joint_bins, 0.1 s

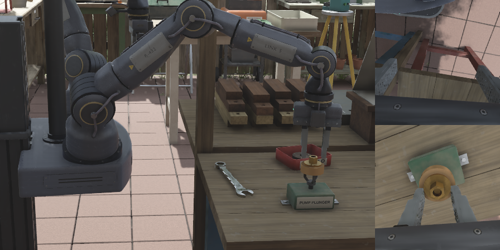R joints 0 47 -35 56 7 74 84, 583 -408 135, 0 0 -100, 94 -33 0, 36. L joints -39 -19 -6 124 -19 87 36, 228 191 264, 0 0 -100, 0 100 0, 110. Torso joints 539. Base. Camera -8 -1729 629, 19 94 -29, 98 -20 2

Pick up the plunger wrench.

121 121 127 138 125 126 127 130 128 128 128 128 128 128 128 255 128 128 128 128
